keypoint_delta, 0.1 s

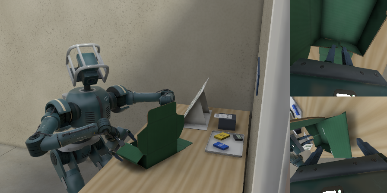R -94 664 1317, 46 77 45, -54 64 -55, 110. L 113 690 1526, 1 100 -2, -72 2 69, 21. Base. Camera 768, 0 28 96, 100 1 0

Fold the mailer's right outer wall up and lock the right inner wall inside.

R502501499500501501500500501 L503514499495499506502500500 B500500500
